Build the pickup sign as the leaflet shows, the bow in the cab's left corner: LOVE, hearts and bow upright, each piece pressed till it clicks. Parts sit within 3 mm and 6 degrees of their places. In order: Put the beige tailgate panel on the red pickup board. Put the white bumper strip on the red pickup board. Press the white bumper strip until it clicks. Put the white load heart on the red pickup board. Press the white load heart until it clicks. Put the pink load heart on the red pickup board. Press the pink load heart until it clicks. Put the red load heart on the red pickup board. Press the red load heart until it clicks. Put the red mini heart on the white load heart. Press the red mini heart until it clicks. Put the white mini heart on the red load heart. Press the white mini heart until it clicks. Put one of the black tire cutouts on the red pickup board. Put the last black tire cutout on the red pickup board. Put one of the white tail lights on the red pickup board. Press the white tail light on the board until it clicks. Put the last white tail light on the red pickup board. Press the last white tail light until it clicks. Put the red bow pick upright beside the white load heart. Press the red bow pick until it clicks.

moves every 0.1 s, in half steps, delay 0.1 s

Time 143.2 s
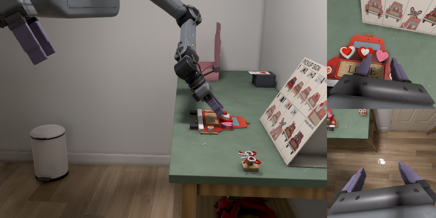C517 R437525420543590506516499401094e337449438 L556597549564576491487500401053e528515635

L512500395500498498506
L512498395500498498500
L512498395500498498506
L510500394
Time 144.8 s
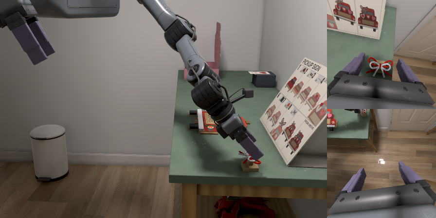C517 R437525419543590506516499401094e337449438 L565598466567574495493500400090e515525552

hold
L500516500498498500500
L500530500
L498532500
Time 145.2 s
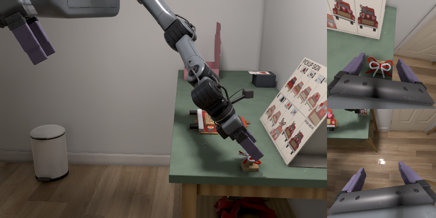C517 R437525420543590506516499401094e337449438 L566599466567574495493500400090e514525551

L500526498
L500516500
hold
hold
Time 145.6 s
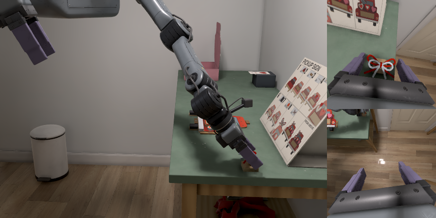C517 R437525420543590506516499401094e337449438 L565605466567574495494500400090e511525548

L502500502500500500478
hold
L500500500
hold
